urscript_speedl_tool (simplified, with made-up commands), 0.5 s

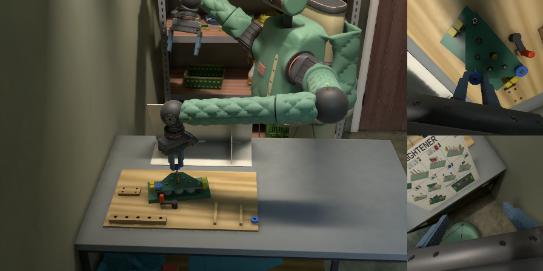R -102 811 1958, -18 90 -39, -91 0 41, 110. L -117 1042 1479, 0 100 0, -80 0 -60, 25. Base. Camera 1140, -1 53 85, 100 2 0

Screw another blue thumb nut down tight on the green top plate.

right: speedl(in_tool([0.000, 0.000, 0.000, 0.00, 0.00, 0.00]), a=5)
right: rq_move(0)
left: speedl(in_tool([-0.001, -0.001, 0.030, 0.00, 0.00, 0.00]), a=5)
left: rq_move(205)
set_base([0.000, 0.000, 0.000])
